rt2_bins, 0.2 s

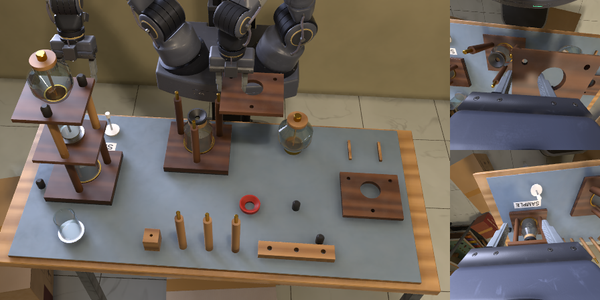R 315 -400 238, 26 0 -96, 0 100 0, 72. L 353 29 275, 0 0 -100, 0 100 0, 52. Base. Camera 1317 86 1280, -60 -5 -80, -7 100 0

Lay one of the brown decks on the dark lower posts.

0 128 128 128 128 128 128 89 132 90 128 128 128 128 157 128 128 128
